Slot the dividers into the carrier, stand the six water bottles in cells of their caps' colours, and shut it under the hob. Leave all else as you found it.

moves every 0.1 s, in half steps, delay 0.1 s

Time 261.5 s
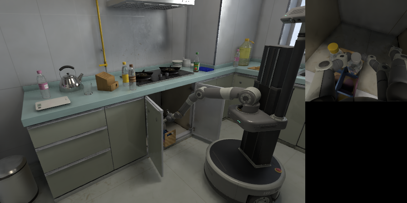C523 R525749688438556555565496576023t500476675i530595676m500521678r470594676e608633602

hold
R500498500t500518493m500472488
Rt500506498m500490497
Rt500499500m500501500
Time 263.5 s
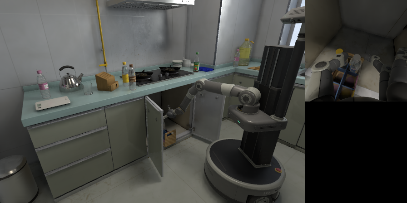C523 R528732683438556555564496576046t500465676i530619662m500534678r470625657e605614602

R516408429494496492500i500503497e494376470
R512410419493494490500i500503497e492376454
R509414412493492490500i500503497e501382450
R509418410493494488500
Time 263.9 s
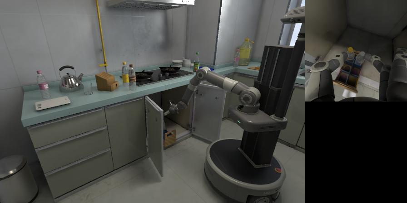C523 R532710664440562550561495579048t500463676i530616664m500534678r470625657e605581592

R507420408491492487500i500505496
R507420406491492487500i500506495
R507420408491492485500
R503420406491490485500i500505496
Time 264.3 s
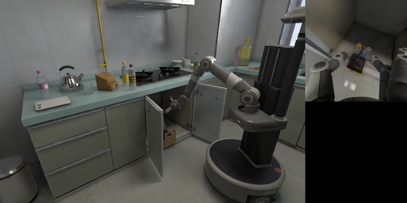C523 R534692643444571543556494583048t500463676i530618663m500534678r470625657e609558579

R503418408491490485500i500505496
R501418408491490485500i500505496
R499414410491490485500i500503497
R499410416493492488500
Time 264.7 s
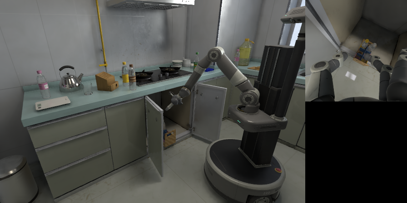C523 R535674623448578534549494587048t500463676i530623659m500534678r470625657e619540564

R492406419495492490500
R488404423495492490500i500501499
R482400433494492492500
R475396439496492494500e556466463
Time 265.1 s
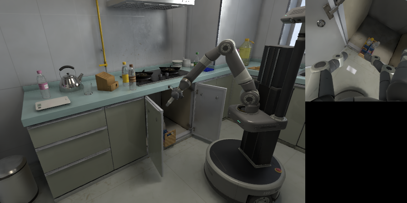C523 R534656607452582530545494589048t500463676i530624657m500534678r470625657e628531553

R469392448500492498500e550472469
R462390456502494502500
R454390465502494508500
R449394475503494512500
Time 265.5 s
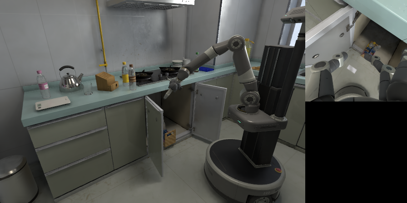C523 R527632596450582528540494591048t500463676i530624657m500534678r470625657e639524545

R447400487505496514500
R446412495505496516500
R456434502505496516500
R470456504503498512500
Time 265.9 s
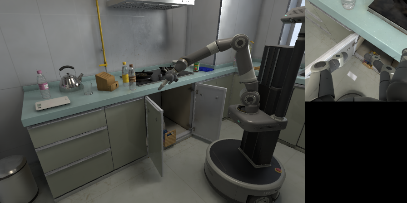C523 R515611594440575529538495592048t500463676i530624657m500534678r470625657e643523542

R484478501
hold
R500500500500500502500
hold
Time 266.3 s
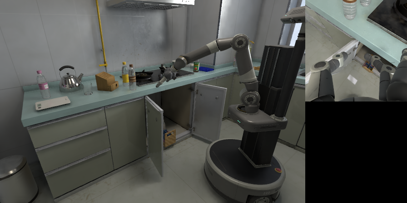C523 R512606594437572529538496593048t500463676i530624657m500534678r470625657e643523542

hold
hold
R500494500
R500482500e502482502
R500468500e500466504
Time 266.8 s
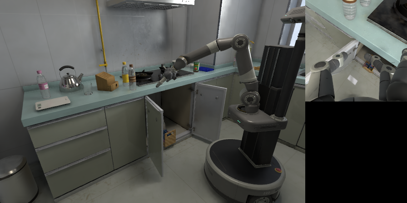C523 R512606594437572529538496593048t500463676i530624657m500534678r470625657e643522541

R500460502e500458502
R500454500e502458498
R500450500e504458498
R500454500e502460500
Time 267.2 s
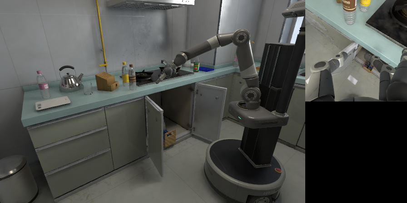C523 R512597594437572529538496593048t500463676i530624657m500534678r470625657e643514542

R500460500e500460500
R500462498e500460500
R500462500e500460500
R500460500e500460500
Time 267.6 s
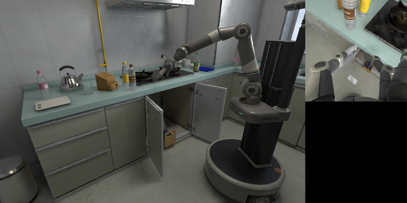C523 R512586594437572529538496593048t500463676i530624657m500534678r470625657e643503542

R500460500e500460500
R500462500e500460500
R500462500e500460500
R500460500e500460500
